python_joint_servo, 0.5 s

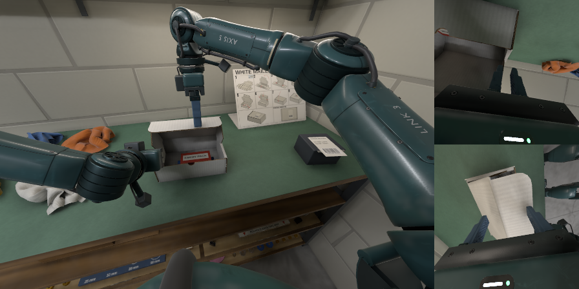R joints 112 9 -93 59 -68 104 -36, 515 -37 1050, -9 0 -100, -100 2 9, 82. L joints 126 31 -129 135 -143 72 118, 475 114 959, 85 -3 -52, 5 100 2, 18. Torso joints 304. Base. Camera 114 -18 1246, 78 -16 -61, -20 -98 0
right.servo_j([1.946, 0.151, -1.616, 1.036, -1.183, 1.821, -0.628])
right.gripper.move(0.082)
left.servo_j([2.203, 0.533, -2.259, 2.358, -2.497, 1.250, 2.059])
left.gripper.move(0.018)
torso.move(0.304)
base.move(0.000, 0.000, 0.000)

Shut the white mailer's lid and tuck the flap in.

right.servo_j([1.955, 0.146, -1.638, 1.030, -1.166, 1.810, -0.635])
left.servo_j([2.307, 0.677, -2.190, 2.051, -1.605, 1.054, 1.137])
left.gripper.move(0.000)
